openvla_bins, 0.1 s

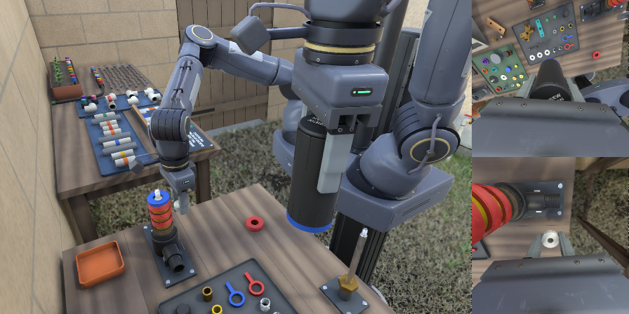R -141 122 747, 0 85 52, -55 -44 71, 33. L 95 9 341, 0 86 52, -13 -51 85, 57. Base. Camera 556, 0 -85 -52

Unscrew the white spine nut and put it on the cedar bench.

128 136 135 128 132 130 0 128 128 128 128 128 128 110 128 128 128
